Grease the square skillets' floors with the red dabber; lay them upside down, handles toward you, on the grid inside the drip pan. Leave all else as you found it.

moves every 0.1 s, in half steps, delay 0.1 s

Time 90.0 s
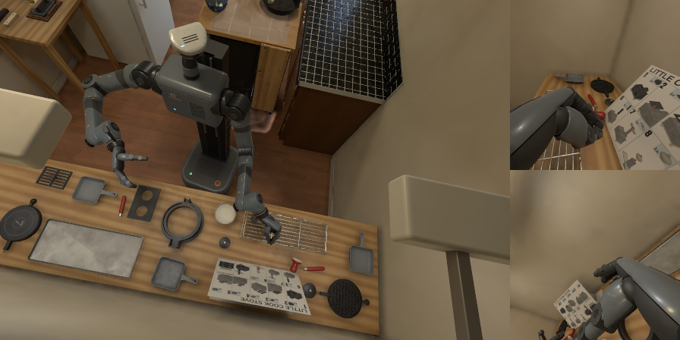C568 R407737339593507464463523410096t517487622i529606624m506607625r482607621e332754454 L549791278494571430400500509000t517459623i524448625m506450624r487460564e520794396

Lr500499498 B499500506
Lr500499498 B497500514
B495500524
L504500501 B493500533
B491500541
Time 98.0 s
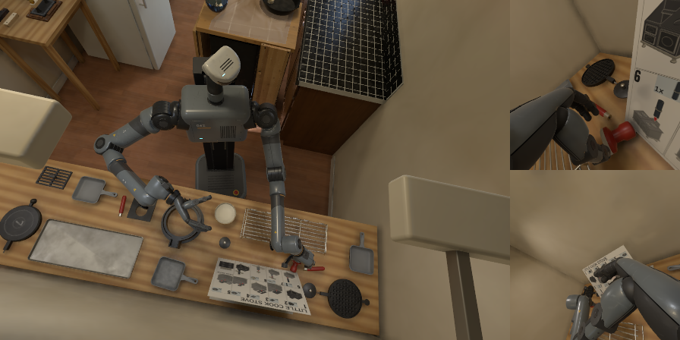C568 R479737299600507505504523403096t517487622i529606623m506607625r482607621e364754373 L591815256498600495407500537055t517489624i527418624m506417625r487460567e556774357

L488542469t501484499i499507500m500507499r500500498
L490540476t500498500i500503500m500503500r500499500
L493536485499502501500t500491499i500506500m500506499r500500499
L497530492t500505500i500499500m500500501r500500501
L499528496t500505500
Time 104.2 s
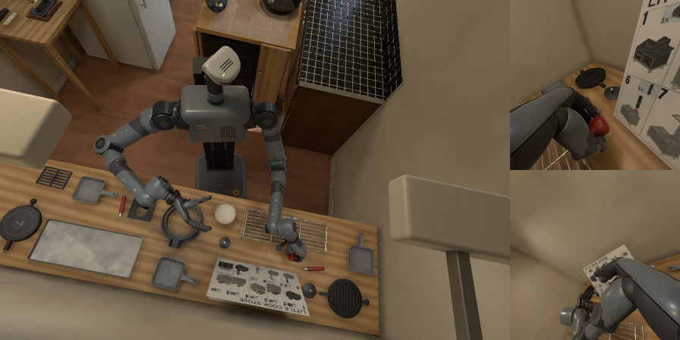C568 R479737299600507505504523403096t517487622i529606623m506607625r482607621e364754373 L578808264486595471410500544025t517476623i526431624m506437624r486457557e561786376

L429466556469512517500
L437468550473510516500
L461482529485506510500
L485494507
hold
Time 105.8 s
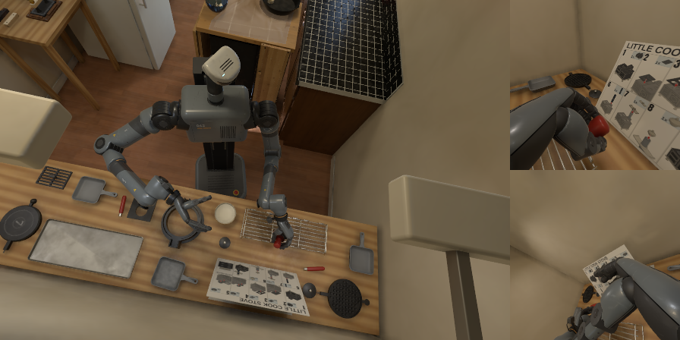C568 R480737299600507505504523403096t517487622i529606623m506607625r482607621e364754373 L558800277467580450416499554025t517476623i526431624m506437624r486457557e556795399

L401508530476522519500e477508564
L406508534478522520500e487504565
L410508538478520520500e501498565
L413510544479522521500e502494566
L414510551478522523500e491492567
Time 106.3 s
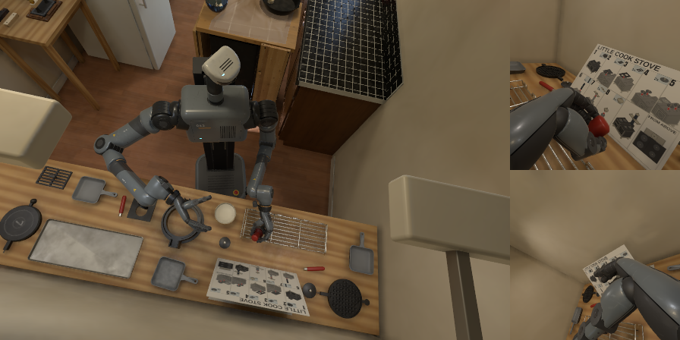C568 R479737299600507505504523403096t517487622i529606623m506607625r482607621e364754373 L531801285445560442428500569025t517476623i526431624m506437624r486457557e551797416

L420510556479522524500e488490567
L424510560482522524500e494488564
L429510565482522524500e501482559
L434510567482522524500e511480555
L440514570485522524500
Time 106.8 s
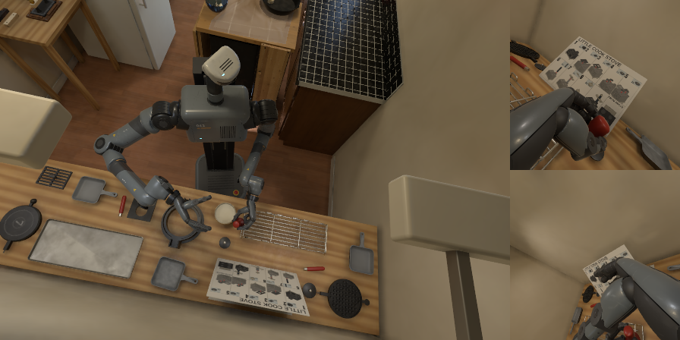C568 R479737299600507505504523403096t517487622i529606623m506607625r482607621e364754373 L508803301423535447443500582025t517476623i526431624m506437624r486457557e548794434

L447518566488520524500
L465530547490514519500
L481540526494508509500
L490530510497504503500
hold
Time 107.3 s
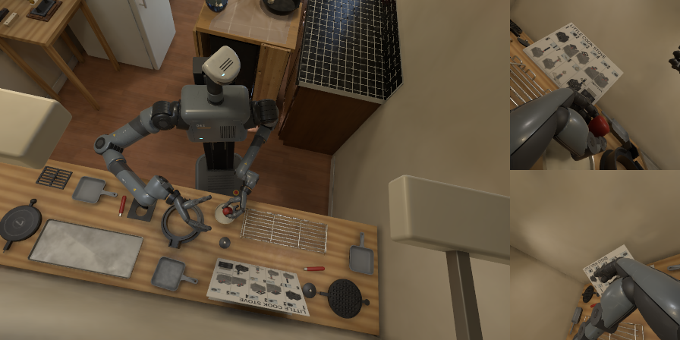C568 R479737299600507505504523403096t517487622i529606623m506607625r482607621e364754373 L496809316411515456456500590025t517476623i526431624m506437624r486457557e552790442

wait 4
L501500499
hold
hold
hold
L493508499
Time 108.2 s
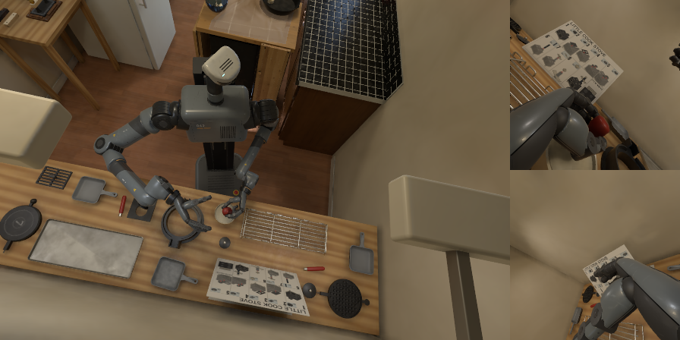C568 R479737299600507505504523403096t517487622i529606623m506607625r482607621e364754373 L496810316411514457456500590025t517476623i526431624m506437624r486457557e552790442

L486518497
L489520497
L493518499
L497510500
hold
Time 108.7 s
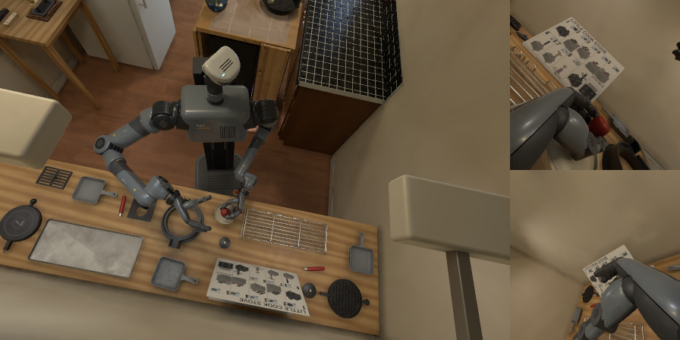C568 R479737299600507505504523403096t517487622i529606623m506607625r482607621e364754373 L494814316411514457456500590025t517476623i526431624m506437624r486457557e550791441

hold
hold
Lt501489498i500506499m500505498
Lt500496499i500502499m500502499
Lt500501500i500499500m500499500
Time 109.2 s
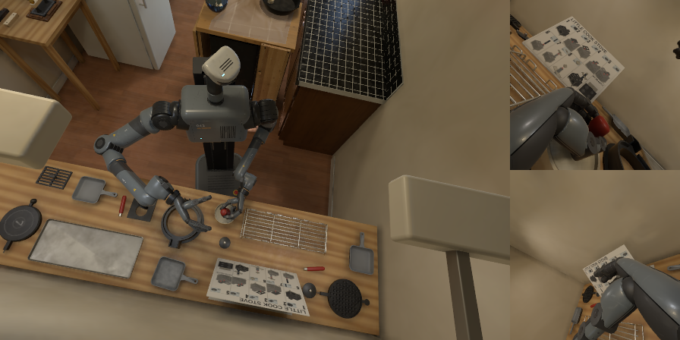C568 R479737299600507505504523403096t517487622i529606623m506607625r482607621e364754373 L493815316411514457456500590025t517476623i526431624m506437624r486457557e550791441

Lt500501500i500499500
Lt500502500i500498500m500498500
Lt500502500i500498500m500497500
Lt500505500i501494500m500493500r500501502
L500500500t500510500i501489500m500485500r500501505
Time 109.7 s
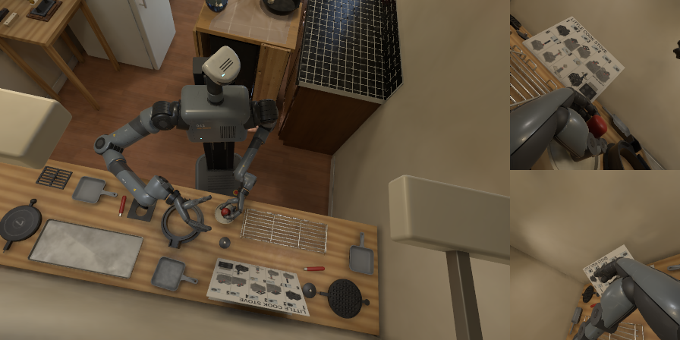C568 R479737299600507505504523403096t517487622i529606623m506607625r482607621e364754373 L493815316411514457456500590031t517479623i526429624m506434624r486457557e550791441

Lt500510500i501490500m500485500r500501505
Lr500501506
Lr500501505
Lr500501504
L501498501r500500502
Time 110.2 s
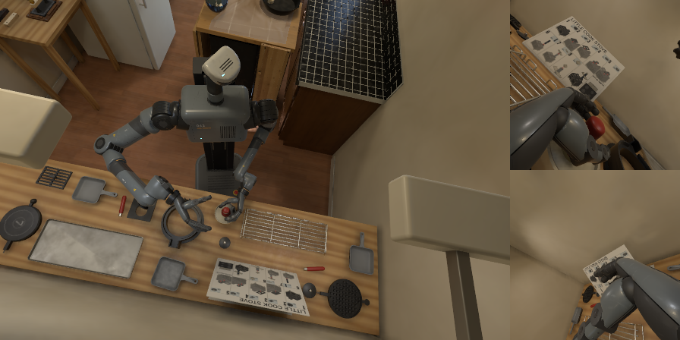C568 R479737299600507505504523403096t517487622i529606623m506607625r482607621e364754373 L493815316411514457456500590055t516489623i527417624m506417625r487459564e550791441

L507494504504500493500r500500502
L516488507507500487500r500500501
L521484510507500484500
L519484510507500484500
L511490506504500490500
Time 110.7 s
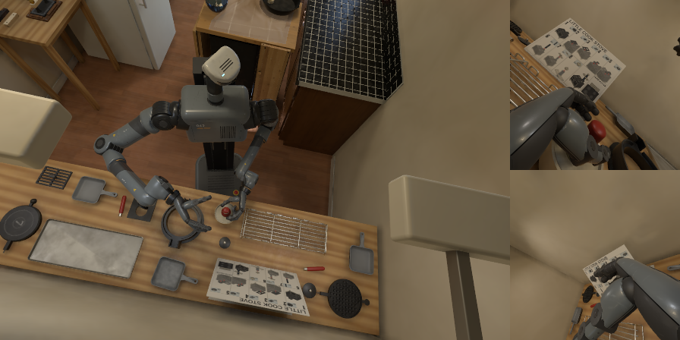C568 R479737299600507505504523403096t517487622i529606623m506607625r482607621e364754373 L496813317412523458456500590056t516490623i527417624m506417625r487460567e552789443

L504496501
hold
hold
L497498500507500487500
L497498500514500474500
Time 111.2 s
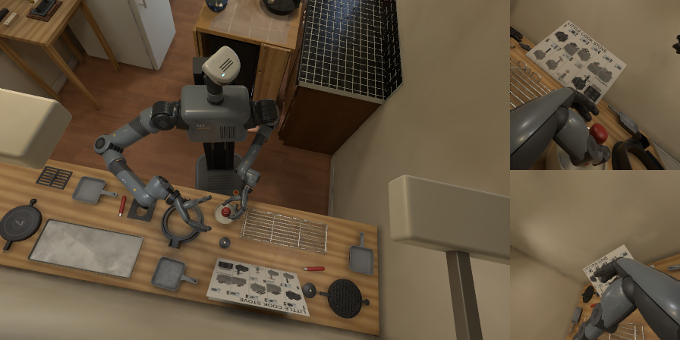C568 R479737299600507505504523403096t517487622i529606623m506607625r482607621e364754373 L498812318414529458456500590056t516490623i527417624m506417625r487460567e554789444

L496496499515500470500
L496496499514500472500e505506486
L496498499514500472500
L496498499515500470500
L496496499515500470500
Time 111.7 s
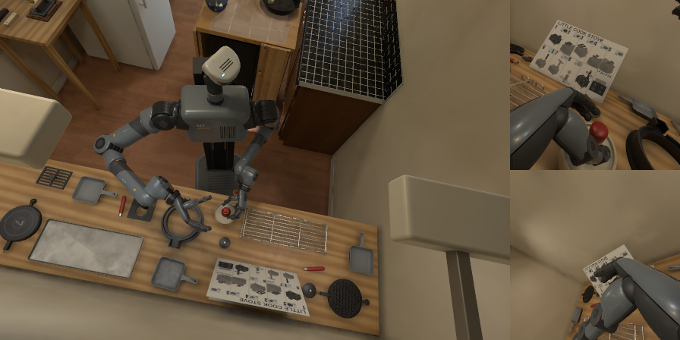C568 R479737299600507505504523403096t517487622i529606623m506607625r482607621e364754373 L497812318426557464457500590056t516490623i527417624m506417625r487460567e554790441

L496498499514500472500
L496500499508500483500
L499500499503500494500
hold
hold
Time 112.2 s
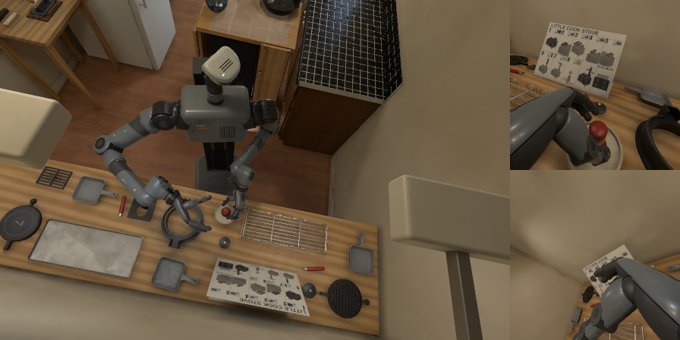C568 R479737299600507505504523403096t517487622i529606623m506607625r482607621e364754373 L497812318436571469456500590056t516490623i527417624m506417625r487460567e553792436

L501498504t500496500i500503500m500503500
L501498504t500494500i500505500m500505500
Li500505500m500505500
L501500501t500496500i500505500m500505500
Lt500496500i500505500m500505500
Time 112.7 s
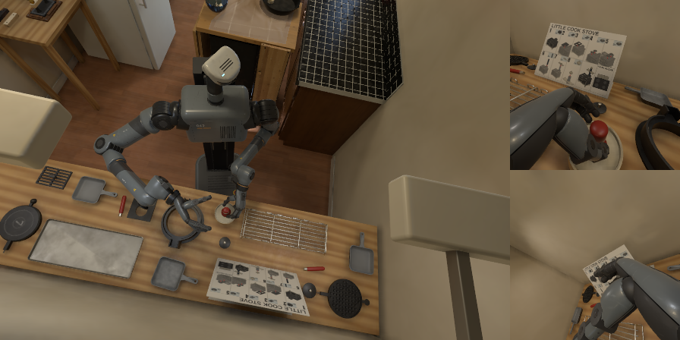C568 R479737299600507505504523403096t517487622i529606623m506607625r482607621e364754373 L497812318436571469457500590046t516485623i526422624m506422625r487460567e553792436

Lt500496500i500505500m500505500
Lt500496500i500504500m500505500
Lt500497500i500504500m500505500
Lt500496500i500504500m500505500
Li500504500m500505500
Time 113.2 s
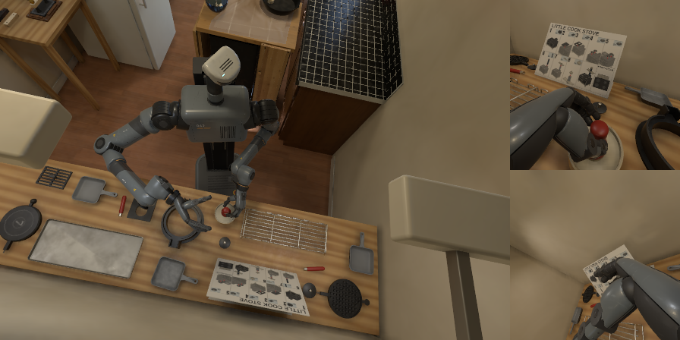C568 R479737299600507505504523403096t517487622i529606623m506607625r482607621e364754373 L497812318436571469457500590034t517480623i526429624m506430625r487460567e554792436

Lt500496500i500504500m500505500
Lt500501500i500504500m500505500
Lt501496499i500501499m500501499
Lt501490498i500503499m500503498r500500497
Lt501483497i500505499m500505498
Lt501484497m500506498r500500497
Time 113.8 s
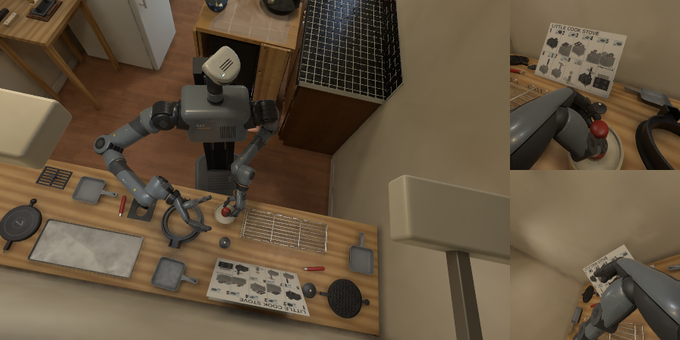C568 R479737299600507505504523403096t517487622i529606623m506607625r482607621e364754373 L497812318436571469457500590028t517478623i525432624m506434624r487460566e554792436

Lt501485497i499508499m500508498r500500497
L500504500i499509498r500500497
L500506500m500508497r500500497
Lr500500497
hold
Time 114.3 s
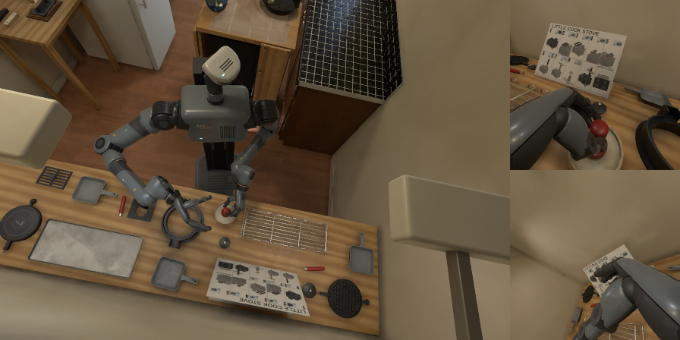C568 R479737299600507505504523403096t517487622i529606623m506607625r482607621e364754373 L497812318436570469457500590026t517476623i525432625m506434625r487460561e553792437

Lt501484496r500499497
hold
L501500499
L506470497500498500500r500499499
L514440491500494500500e504504484
L539438477500484500500e498506479
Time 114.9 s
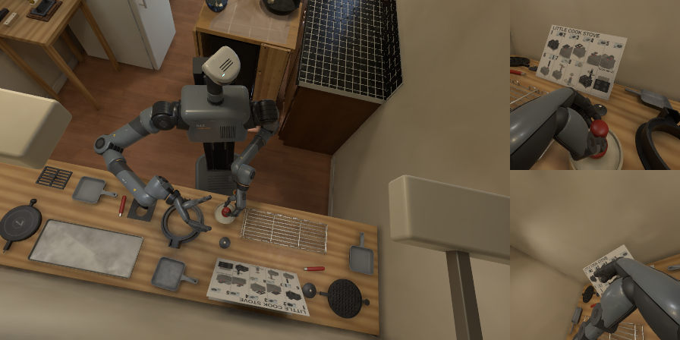C568 R479737299600507505504523403096t517487622i529606623m506607625r482607621e364754373 L498808318436570468455500590026t516476623i525433625m506434624r487458557e554792436

L565454462500474500500e488510478
L577468458500470500500e483510478
L581474459500468500500e483510478
L586476463500468500500
L589476469500466500500
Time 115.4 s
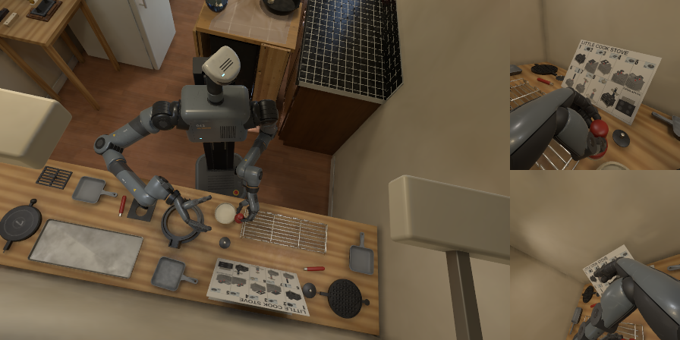C568 R479737299600507505504523403096t517487622i529606623m506607625r482607621e364754373 L517797307446571454434500575026t516476623i525433625m506434624r487458557e551794430

L590478473500466500500
L592478478500468500500e493506476
L593476482499468499500e505504474
L592478486499468499500e515502473
L593478490500468500500e512502473
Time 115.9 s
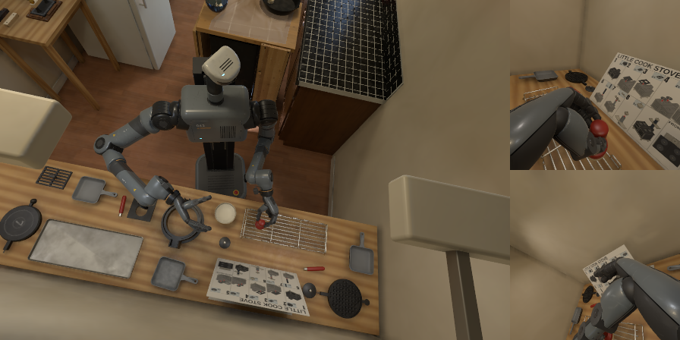C568 R479737299600507505504523403096t517487622i529606623m506607625r482607621e364754373 L543791300463570440415500552026t516476623i525433625m506434624r487458557e549796424

L593478496501468499500e511500474
L593476499501468499500e519498477
L588478502500470500500e519498477
L554486502500482500500e508500486
L518496501e500502494
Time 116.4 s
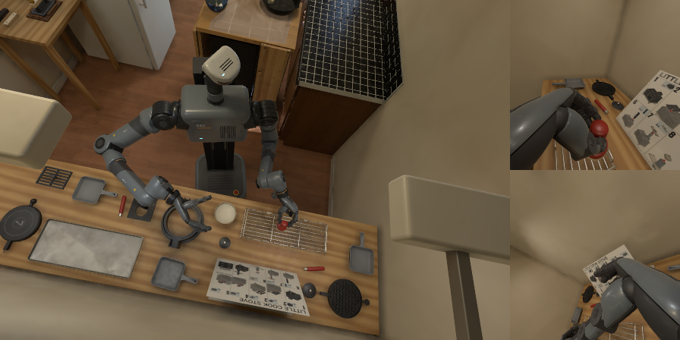C568 R479737299600507505504523403096t517487622i529606623m506607625r482607621e364754373 L568785299481571432404499526026t516476623i525433625m506434624r487458557e553796417

Le499502499
hold
hold
hold
B500500498
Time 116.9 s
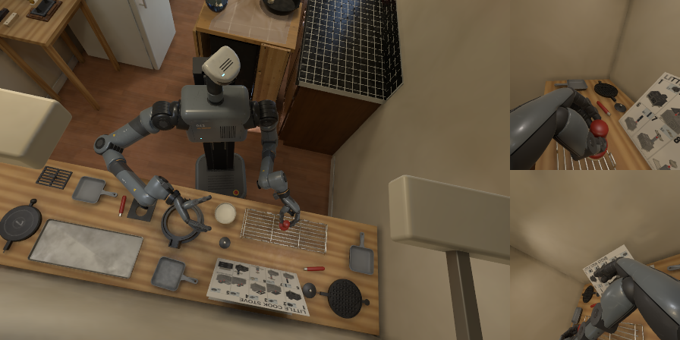C568 R479737299600507505504523403096t517487622i529606623m506607625r482607621e364754373 L569785299482571432403500526026t516476623i525433625m506434624r487458557e553796416

B499500490
B498500478
L497498500 B497500466
R496500501 B496500456
R496500501 L497498500 B495500448
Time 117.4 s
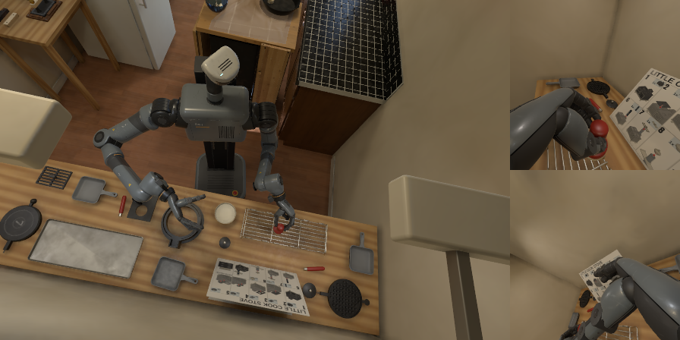C568 R471737300600507498497523403096t517487622i529606623m506607625r482607621e362754380 L560785294477571433406500533026t516476623i525433625m506434624r487458557e553796413

L497500500 B494500440
B494500434
R499498501 B493500428
B493501424
B492501421
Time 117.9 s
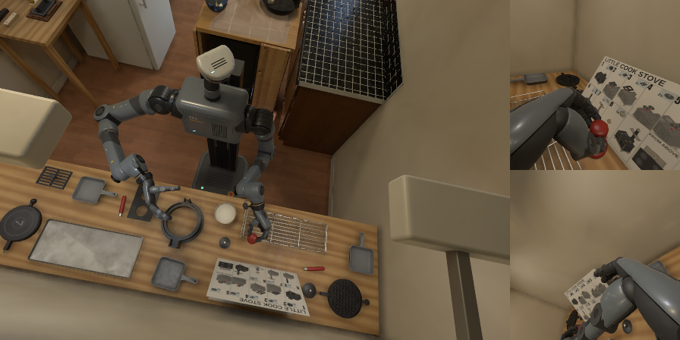C568 R441737309596507474473523406096t517487622i529606623m506607625r482607621e355754412 L526785282461571441416500555026t516476623i525433625m506434624r487458557e548796399

L499498501 B492501420
B493501422
Lt503485496m500506498r500499500 B493501424
B493501429
L501500499 B494501435
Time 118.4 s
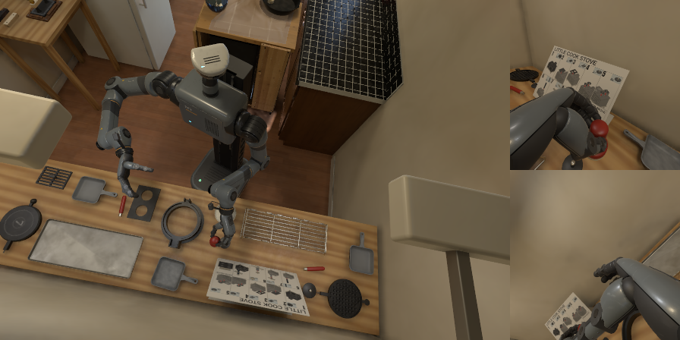C568 R409737330585507447447523418096t517487622i529606623m506607625r482607621e358754453 L483785279446571455436500577026t517476623i525432625m506434624r486457557e539796384

B495500442
B495500450
B496500460
L503500500 B497500470
R503500497 B498500480
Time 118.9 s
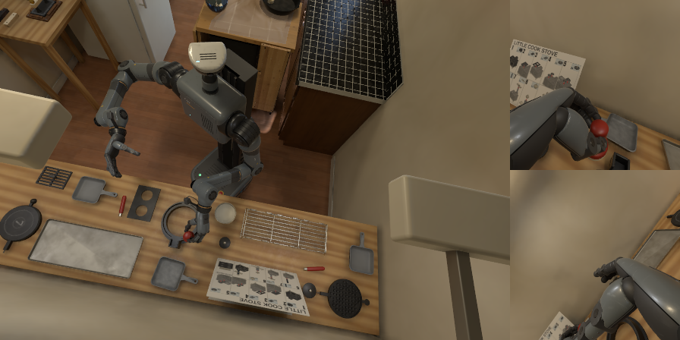C568 R393737348573507432432523430096t517487622i529606623m506607625r482607621e367754481 L455785283438571466452500588026t517476623i525432625m506434624r486457557e529796376

B499500490
R503500497 L504500499 B500500494
B501500487
B501500474
R497500503 L496500501t501485497 B500500460
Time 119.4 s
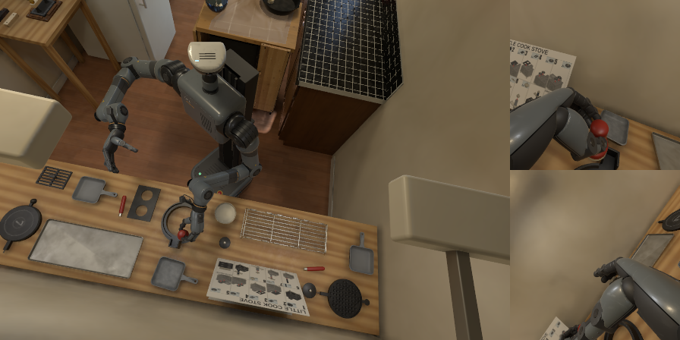C568 R390737352569507428429523434096t517487622i529606623m506607625r482607621e370754487 L448785285436571469456500590026t517476623i525432625m506434624r486457557e527796374

B500500450
B500500442
R500500503 L499498501 B501500435
B501500429
B501500425
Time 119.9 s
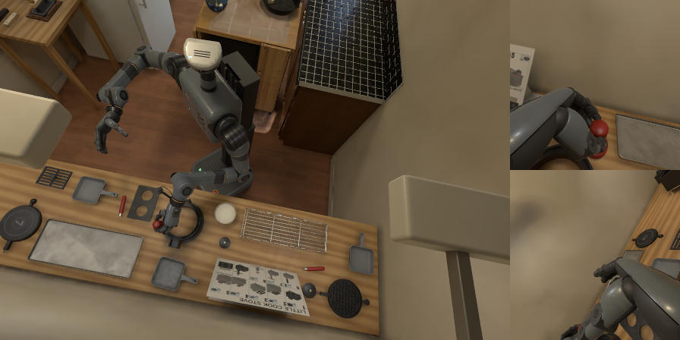C568 R374737374553507415417523450096t517487622i529606623m506607625r482607621e382754508 L417785296431571483476500597026t517476623i525432625m506434624r486457557e514796367

B500500423
B500500422
R501498501 B501500423
B501500427
B501500433
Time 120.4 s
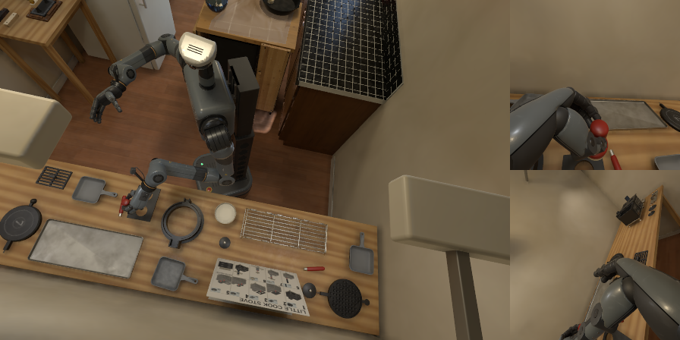C568 R362737408526507404406523476096t517487622i529606623m506607625r482607621e408754534 L380785321430571504505500600026t517476623i525432625m506434624r486457557e493796360

B500500440
B500500449
B500500459
B501500470
R499500496 L501500496 B501500481
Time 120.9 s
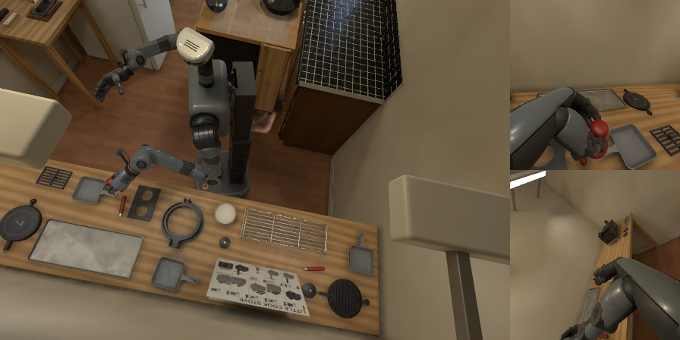C568 R359737433506507400403523495096t517487622i529606623m506607625r482607621e431754548 L360785343432571517525500597026t517476623i525432625m506434624r486457557e477796360

hold
R501500496
R503500497
L503500500
hold
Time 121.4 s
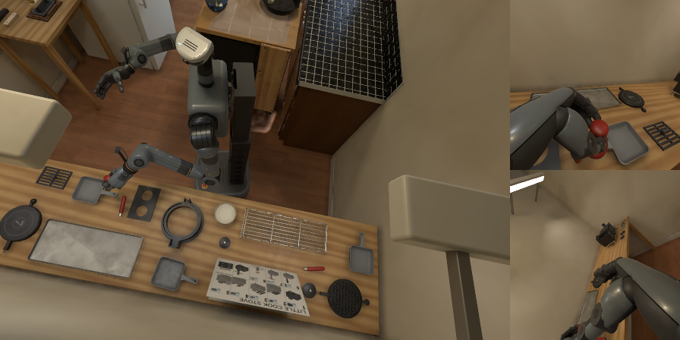C568 R359737435504507400403523498096t517487622i529606623m506607625r482607621e434754549 L358785345432571519527500596026t517476623i525432625m506434624r486457557e475796360

hold
hold
hold
L514506457500490500500
L526514416500478500500
L533516401500474500500e523496494
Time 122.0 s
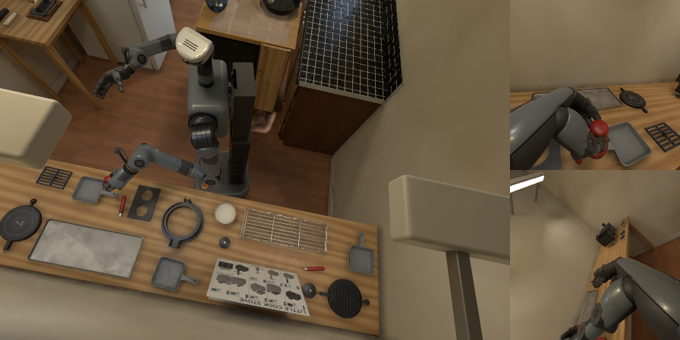C568 R359737435504507400403523497096t517487622i529606623m506607625r482607621e434754549 L359786342432571517524500597026t517476623i525432625m506434624r486457557e476796360

L535516401500476500500e521494490
L540516402500476500500e521496493
L544518406500474500500e520496497
L548516407499474501500e520496500
L553514412500474500500e520496500
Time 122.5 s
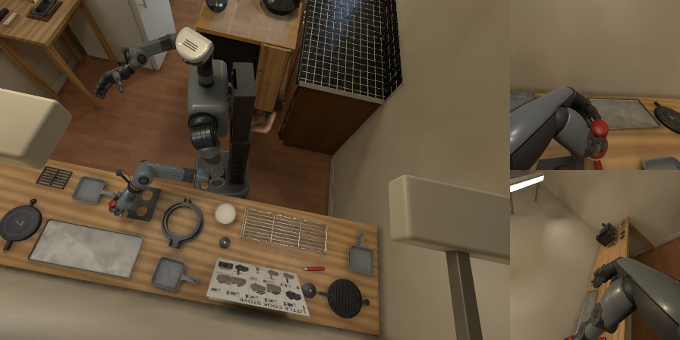C568 R359737435504507400403523497096t517487622i529606623m506607625r482607621e434754549 L369791314430571501501499600026t517476623i525432625m506434624r486457557e482795358

L558516414500474500500e520496500
L561516417500476500500e521496501
L565516419499476499500e521496504
L570516423499476499500e521494504
L574516427500476500500e523496505
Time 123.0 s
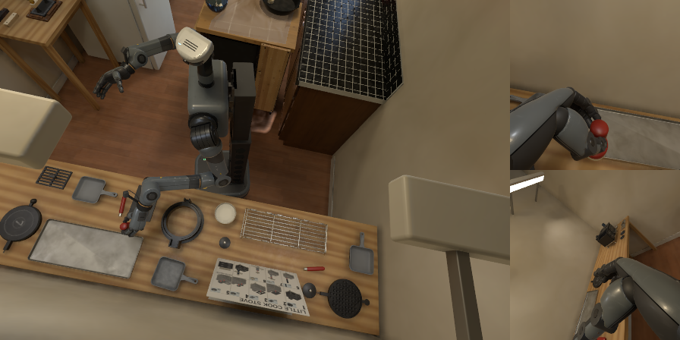C568 R359737435504507400403523497096t517487622i529606623m506607625r482607621e434754549 L385795290431571485478499597026t517476623i525432625m506434624r486457557e488794358

L575516431500476500500e521496507
L578516434500474500500e521494507
L583516438500474500500e523494508
L587516442500476500500e523496511
L588516446499476499500e535488498
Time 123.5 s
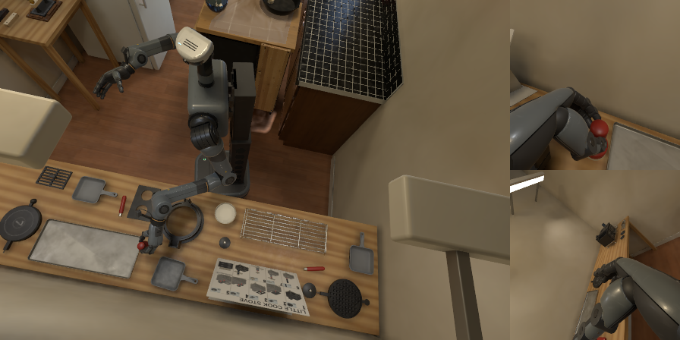C568 R359737435504507400403523497096t517487622i529606623m506607625r482607621e434754549 L407799270436571469456499590026t517476623i525432625m506434624r486457557e494792360

L590514451499476499500e545478491
L593514454500476500500e538482501
L596516459500476500500e527490512
L596516465500478500500e527492515
L597514469500478500500e542478505
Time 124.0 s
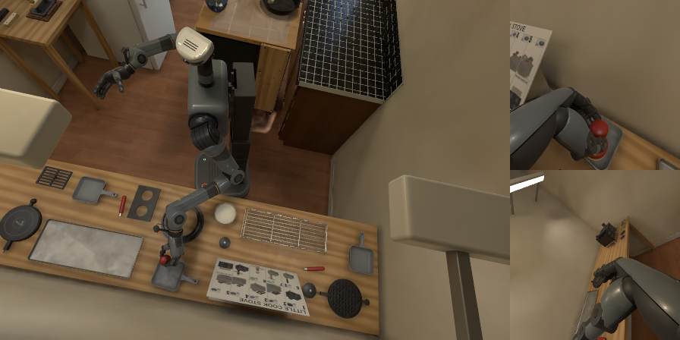C568 R359737435504507400403523497096t517487622i529606623m506607625r482607621e434754549 L433804256445571456437500578026t517476623i525432625m506434624r486457557e504789361

L600516472500476500500e542476505
L602516476500476500500e533482512
L594516480500478500500e537474505
L558508486499486499500e531476497
L518502496
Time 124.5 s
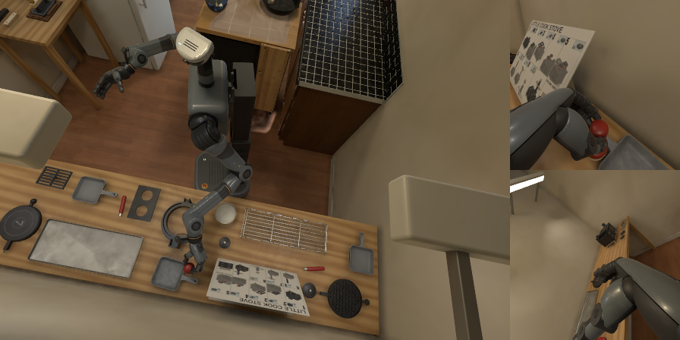C568 R359737435504507400403523497096t517487622i529606623m506607625r482607621e434754549 L460808249456571445422499562026t517476623i525432625m506434624r486457557e514783363

Lt500485497m500505499
hold
hold
hold
L463504492
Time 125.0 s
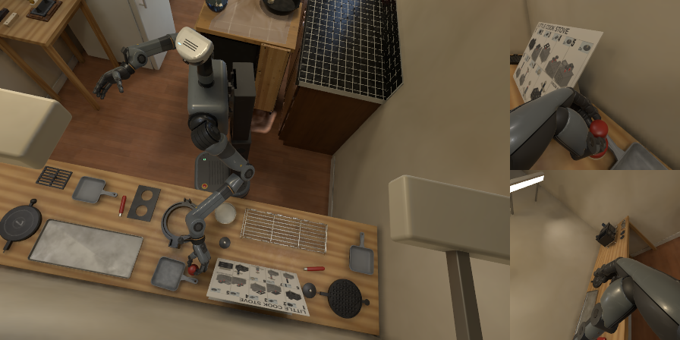C568 R359737435504507400403523497096t517487622i529606623m506607625r482607621e434754549 L462808248457571444421500561026t515476623i525432625m506433625r486457557e516781362

L425510485t503485497m500507498
L409512481e444522454
L411512483e446518455
L418512484e441516460
L423518487e443514467
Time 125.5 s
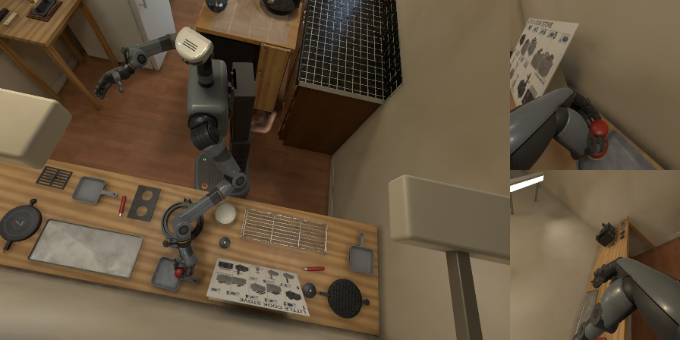C568 R358737435504507400403523498096t517487622i529606623m506607625r482607621e434754549 L445811244457571444421501561026t516476624i525432625m506434625r486457557e504786354

L445532491
L469546495
L489544497
L497534500
L501522501
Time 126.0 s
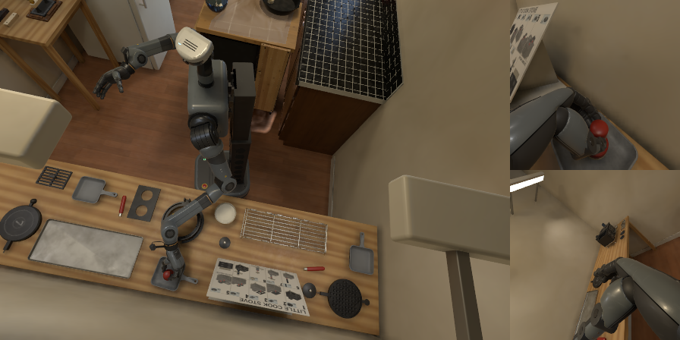C568 R358737435504507400403523497096t517487622i529606623m506607625r482607621e434754549 L432820242457571443421501561026t516476624i525432625m506434625r486457557e493789349

hold
L501510499503500500500i499510497m500503498
hold
L503508500
L501506501
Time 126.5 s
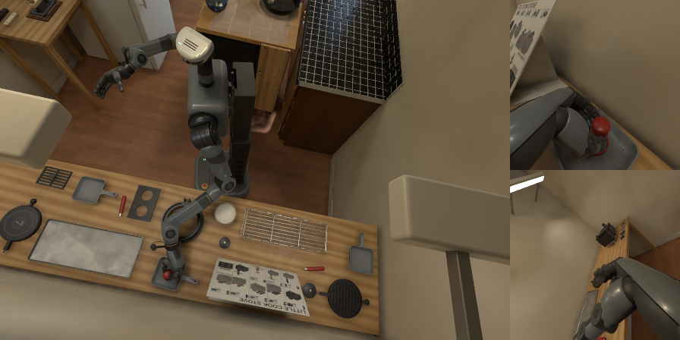C568 R359737435504507400403523497096t517487622i529606623m506607625r482607621e434754549 L432821242457570444421500561025t517475624i526431624m506436624r486457557e493789350

L495506514
L485504530
L481504534e503504514
L481504529
L484504499
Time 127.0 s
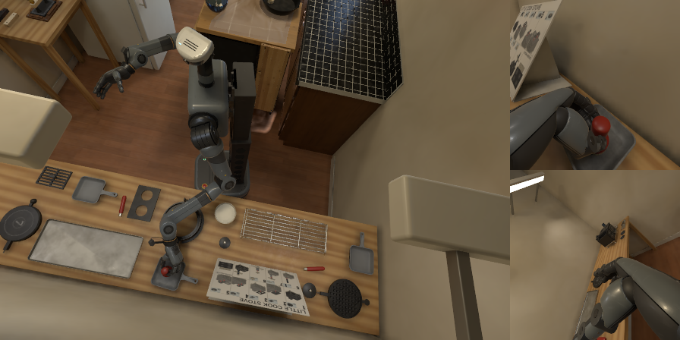C568 R359737435504507400403523497096t517487622i529606623m506607625r482607621e434754549 L429821248457571444421500561024t517474624i526430625m506436624r486457557e493790352

L487504468
L487504451
L491504452t500487496i499512497m500502500
L514502466
L538502478e524492495
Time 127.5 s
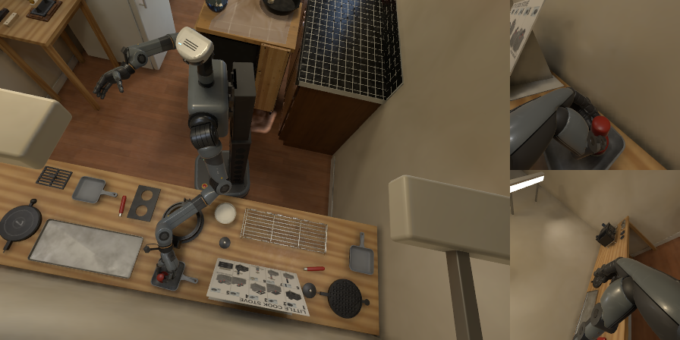C568 R359737435504507400403523497096t517487622i529606623m506607625r482607621e434754549 L425822239457571444421500561024t517474623i526430625m506436624r486457557e487790347

L551502485e534490500
L549502492
L537502514
L520502537
L515504548
